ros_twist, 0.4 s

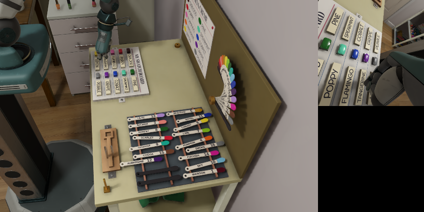R 339 219 861, -2 35 -94, -45 -84 -31, 0, tips 21 44 80, 17 48 125, 6 44 75. Base. Camera 444 -781 1633, 9 66 -75, 99 -12 2

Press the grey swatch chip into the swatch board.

twist: {linear: {x: -0.122, y: -0.143, z: -0.018}, angular: {x: -0.54, y: 0.30, z: -0.47}}
gripper: {position: 0.000}
thumb: {thumb_x: 0.000, thumb_y: 0.000, thumb_z: 0.000}
index: {index_x: 0.000, index_y: 0.000, index_z: 0.000}
middle: {middle_x: 0.000, middle_y: 0.000, middle_z: 0.000}
cmd_vel: {linear: {x: 0.000, y: 0.000}, angular: {z: 0.000}}
